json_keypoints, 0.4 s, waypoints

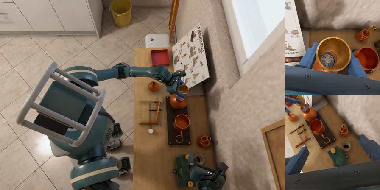R 487 -289 407, 41 53 -74, 78 -62 0, 110. L 577 90 251, 61 -36 -70, -51 -86 0, 57. Base. Camera 225 -287 1233, 11 39 -91, 96 -29 -1
{"right": {"points": [437.7, -352.5, 496.4, 436.3, -248.7, 407.8, 538.4, -329.3, 407.2]}, "left": {"points": [504.2, 133.4, 335.2, 557.8, 56.8, 250.8, 597.1, 122.6, 250.8]}, "base": [0.0, 0.0, 0.000]}

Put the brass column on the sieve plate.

{"right": {"points": [437.6, -352.5, 496.5, 436.2, -248.7, 407.8, 538.2, -329.3, 407.3]}, "left": {"points": [504.3, 134.3, 296.4, 560.5, 62.1, 211.9, 594.7, 119.5, 212.0]}}
